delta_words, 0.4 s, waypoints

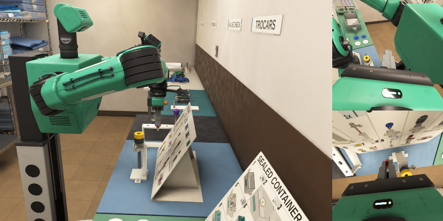R -24 401 1064, 0 100 0, -3 0 -100, 7. L -160 194 1139, -45 50 -74, -85 0 52, 0. Base. Camera 623, 1 31 95, 100 -2 0

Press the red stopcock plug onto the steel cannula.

R left 41 down 10 near 97 tipaway 0 close 7 L right 35 down 87 near 45 tipaway 0 B500500500
